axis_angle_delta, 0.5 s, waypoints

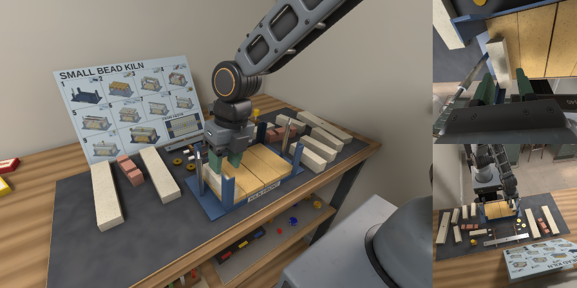R 399 163 114, 0 14 -99, -1 -99 -14, 42. Base. Camera 109 360 410, 70 -43 -57, -53 -85 -1

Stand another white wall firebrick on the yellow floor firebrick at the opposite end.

position: -1.7 -16.5 5.1; rotation: -0.81 0.05 -0.59 5.3
